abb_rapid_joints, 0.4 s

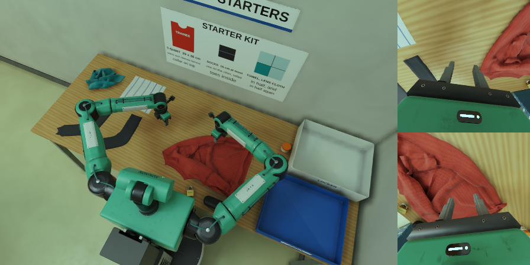R joints 101 31 -107 94 98 -77 -9, 617 -125 969, 1 2 -100, 94 -34 0, 49. L joints 95 45 -98 102 93 -85 28, 589 224 978, 0 -1 -100, -48 -88 1, 46. Torso joints 632. Base. Camera -90 -242 2303, 45 16 -88, 37 -93 3
T_ROB_R: MoveAbsJ [100.8,30.6,-106.9,94.3,98.4,-77.1,-8.8], vmax, fine, tool0;
T_ROB_R: g_MoveTo 48.7;
T_ROB_L: MoveAbsJ [95.5,45.4,-97.8,102.2,93.1,-85.1,27.5], vmax, fine, tool0;
T_ROB_L: g_MoveTo 46.0;
Set_torso [632.1];
Set_base [0.0,0.0,0.0];

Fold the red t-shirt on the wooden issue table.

T_ROB_R: MoveAbsJ [100.5,33.6,-107.4,92.8,97.9,-77.3,-16.8], vmax, fine, tool0;
T_ROB_L: MoveAbsJ [94.9,46.4,-97.2,106.7,92.4,-85.3,15.9], vmax, fine, tool0;
T_ROB_L: g_MoveTo 49.0;
Set_base [0.0,0.1,0.0];
